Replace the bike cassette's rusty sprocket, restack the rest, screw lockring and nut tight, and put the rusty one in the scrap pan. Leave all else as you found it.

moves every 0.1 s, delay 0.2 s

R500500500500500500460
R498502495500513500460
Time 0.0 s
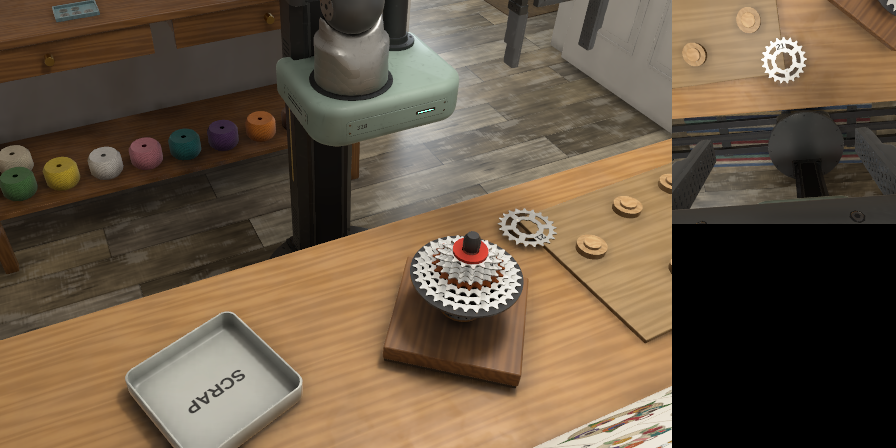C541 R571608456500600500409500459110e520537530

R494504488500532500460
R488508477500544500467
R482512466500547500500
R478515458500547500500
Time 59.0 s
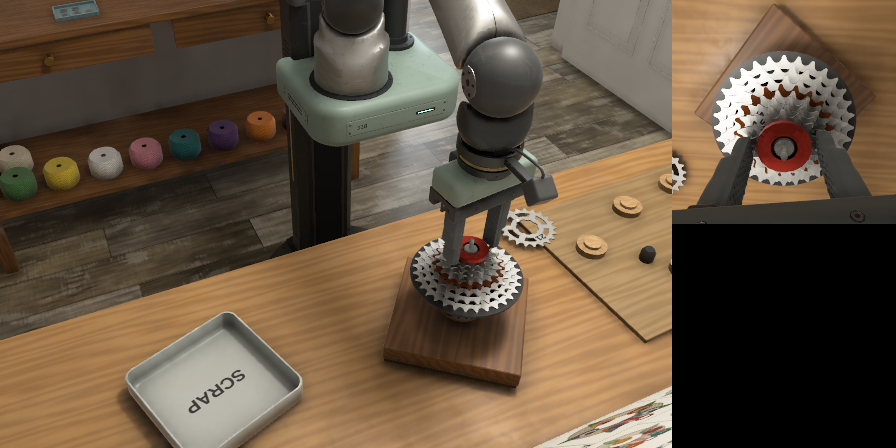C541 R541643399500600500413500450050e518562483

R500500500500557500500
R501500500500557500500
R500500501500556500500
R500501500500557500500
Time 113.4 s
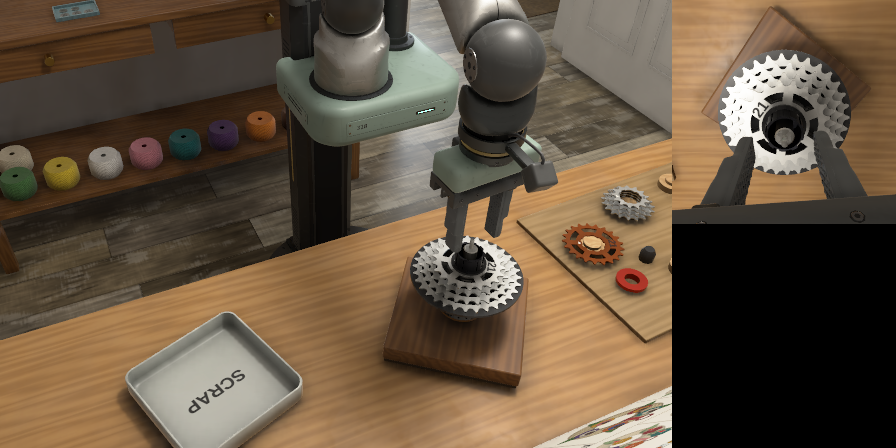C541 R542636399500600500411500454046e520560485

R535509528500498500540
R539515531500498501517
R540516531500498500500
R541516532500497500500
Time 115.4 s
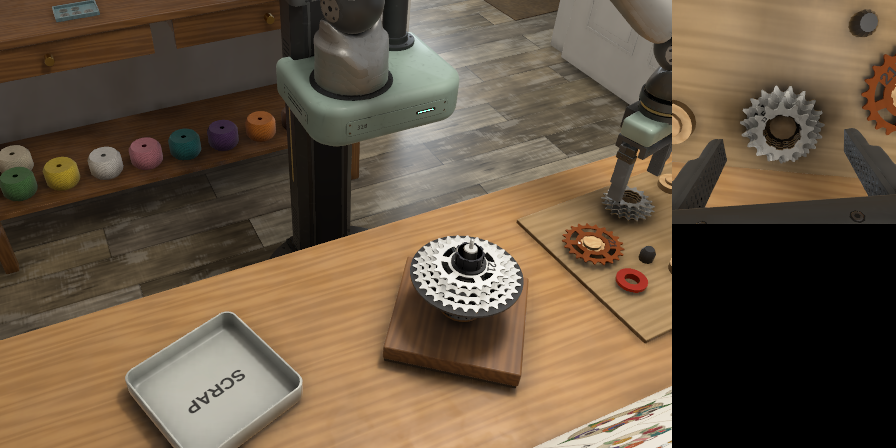C541 R616664457500600500421500438093e552560502

hold
hold
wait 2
R499506500
R499513500
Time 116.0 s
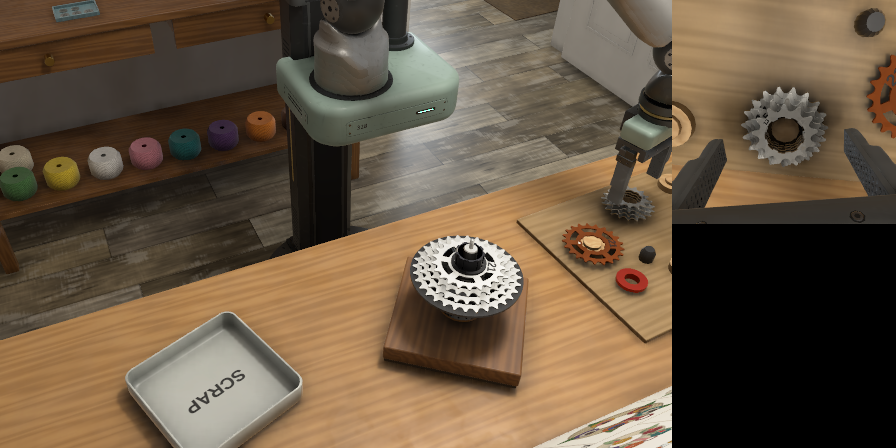C541 R616665457500600500421500438093e552560502

R500516500
R500515500
R500512500
R500509500
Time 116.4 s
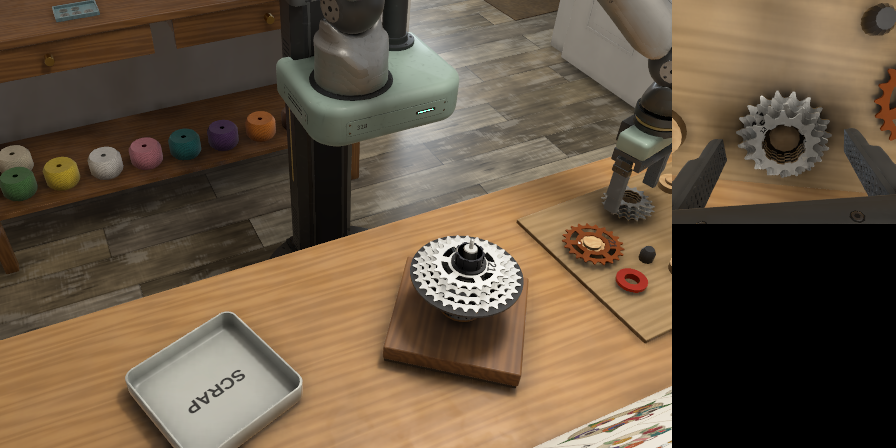C541 R616670457500600500421500438093e554562501

hold
hold
R500500500
hold
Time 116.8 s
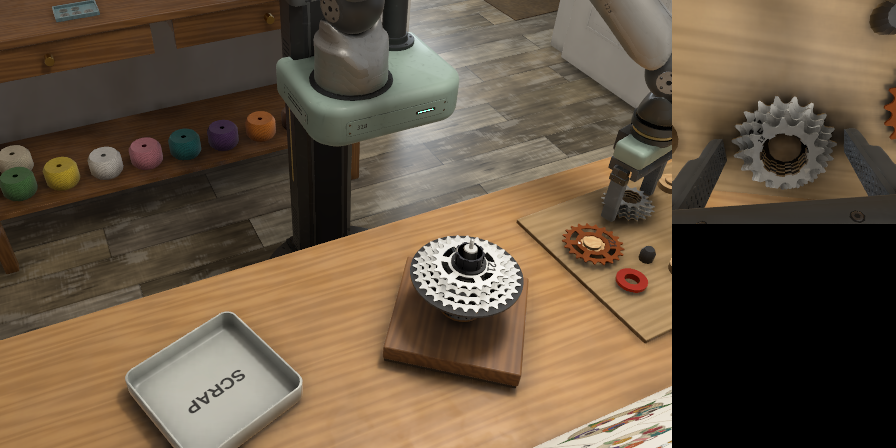C541 R616674458500600500421500438093e555563500

R500500500500500500460
R500500500500500500460
R500500500500500500460
R500500500500500500490
R500500500500500500490
R500500500500500500490
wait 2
R500494500
R500486500
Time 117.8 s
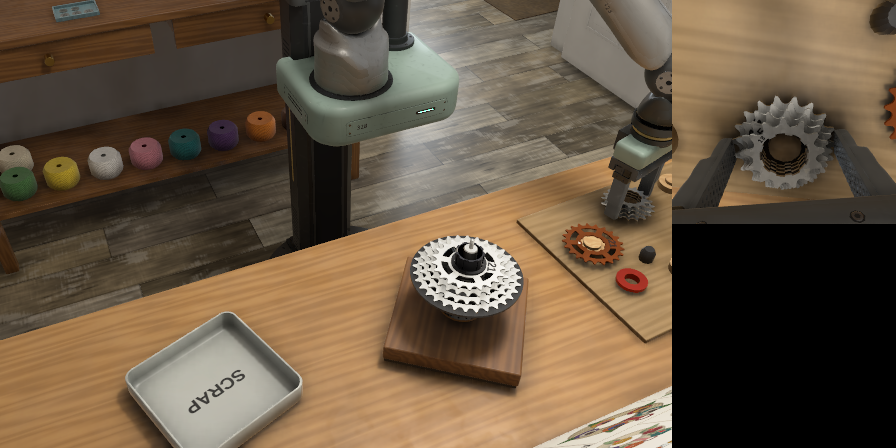C541 R616674458500600500421500438077e555563500

R500475500500501500500
R499466499
R495457495500501500500
R488453491500502500500
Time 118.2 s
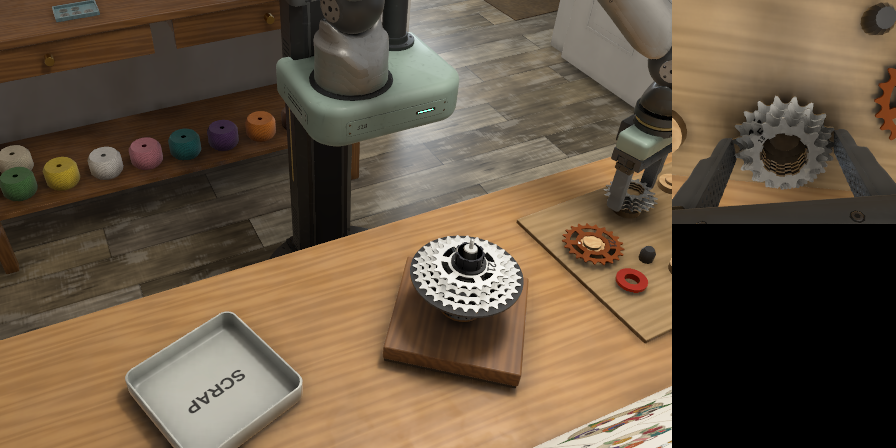C541 R616668458500600500421500439077e553561502

R478459483
R470469476500502501500
R464480471
R460487469500502500500
